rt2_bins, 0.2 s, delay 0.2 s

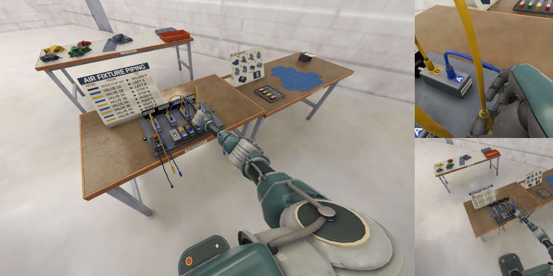R 789 -260 934, 61 21 -77, 32 -95 -1, 15, tips 17 26 107, 17 68 108, 7 44 75, -10 40 66, -22 39 60. Base. Head -23 50. Camera 126 -33 1562, 58 -25 -77, -39 -92 0

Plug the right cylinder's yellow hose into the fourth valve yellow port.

0 128 128 128 128 128 128 215 128 128 128 128 128 128 128 128 128 128 128 128 128 128 128 128 128 128 128 128
